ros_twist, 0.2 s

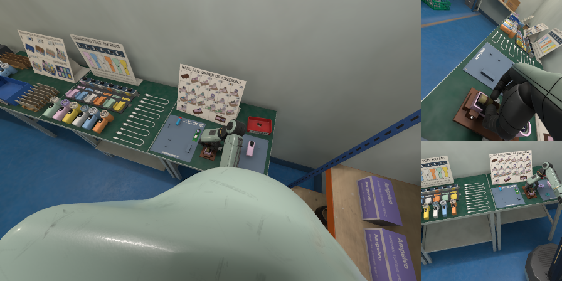R 481 164 856, 0 1 -100, 3 100 1, 3, tips 22 39 129, 24 71 131, 8 53 77, -13 50 69. Base. Head 19 60. Camera 93 21 1649, 47 16 -87, 32 -95 0

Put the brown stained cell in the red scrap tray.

twist: {linear: {x: 0.000, y: 0.000, z: 0.047}, angular: {x: 0.00, y: 0.00, z: 0.00}}
gripper: {position: 0.000}
thumb: {thumb_x: 0.000, thumb_y: 0.004, thumb_z: -0.005}
index: {index_x: 0.000, index_y: 0.000, index_z: 0.000}
middle: {middle_x: 0.000, middle_y: 0.003, middle_z: -0.005}
ring: {ring_x: 0.000, ring_y: 0.002, ring_z: -0.005}
cmd_vel: {linear: {x: 0.000, y: 0.000}, angular: {z: 0.00}}
head: {pan: 0.00, tilt: 0.00}
